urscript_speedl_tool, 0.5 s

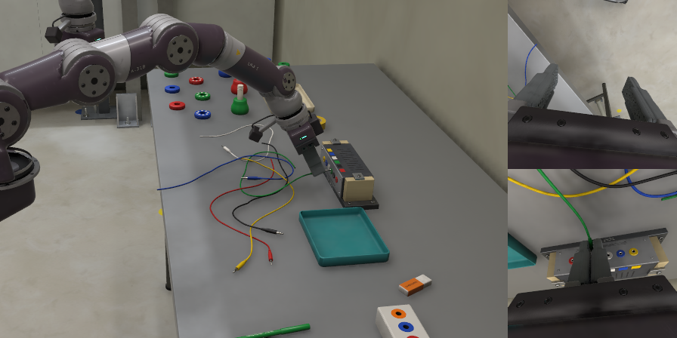R 159 676 1327, 44 90 7, -18 1 98, 6. L -339 513 1355, 0 100 0, -86 0 51, 94. Camera 727, 2 46 89, 100 -3 0

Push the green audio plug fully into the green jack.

speedl(in_tool([0.013, -0.001, 0.007, 0.02, -0.03, 0.00]), a=5) # right
rq_move(255) # right
speedl(in_tool([-0.003, -0.003, 0.001, 0.00, 0.00, 0.00]), a=5) # left
rq_move(0) # left
